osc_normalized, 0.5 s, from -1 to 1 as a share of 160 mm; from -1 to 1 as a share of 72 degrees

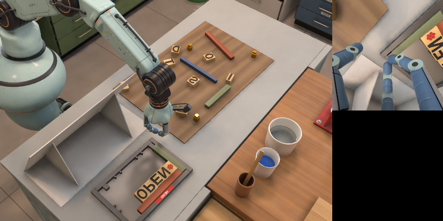R -16 -646 90, -1 0 -100, -98 -18 0, 36, tips 0 -58 146, 8 5 146, -8 5 147. Base. Camera -575 -1094 1116, 49 37 -79, 61 -79 1

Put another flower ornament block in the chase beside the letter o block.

[0.348, 0.140, 0.002, 0.001, -0.003, 0.618, 0.50, 0.000, 0.000, 0.000, 0.000, 0.000, 0.000, 0.000, 0.000, 0.000, 0.000, 0.000, 0.000]
